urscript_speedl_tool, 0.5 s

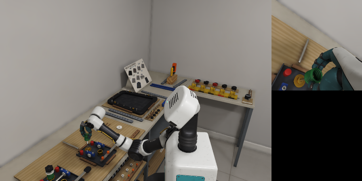R -301 836 1106, 0 100 0, -80 1 60, 29, tips 15 24 124, 24 67 125, 6 69 125, -10 42 56, -22 42 51. Base. Camera 1773, 1 42 91, 100 -2 0

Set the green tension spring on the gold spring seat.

speedl(in_tool([-0.003, 0.005, 0.113, 0.00, 0.00, 0.01]), a=5)
rq_move(217)
set_thumb([0.000, 0.000, 0.000])
set_index([0.000, 0.000, 0.000])
set_middle([0.000, 0.000, 0.000])
set_ring([0.000, 0.000, 0.000])
set_little([0.000, 0.000, 0.000])
set_base([0.000, 0.000, 0.000])
